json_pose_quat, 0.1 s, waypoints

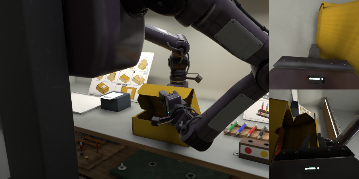R 439 -2 971, 61 77 18, -26 -1 96, 26. L 578 5 874, -1 0 -100, -100 0 1, 0. Base. Camera -448 -498 1264, 79 56 -25, 57 -82 -5
{"right": {"position": [0.439, -0.002, 0.971], "rotation": [0.324, 0.149, 0.625, 0.695], "gripper": 0.026}, "left": {"position": [0.578, 0.005, 0.874], "rotation": [0.005, 0.709, -0.706, -0.005], "gripper": 0.000}, "base": [0.000, 0.000, 0.000]}

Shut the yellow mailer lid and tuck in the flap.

{"right": {"position": [0.429, -0.003, 0.951], "rotation": [0.221, 0.256, 0.671, 0.660], "gripper": 0.042}, "left": {"position": [0.580, 0.006, 0.872], "rotation": [-0.018, 0.709, -0.705, 0.019]}}
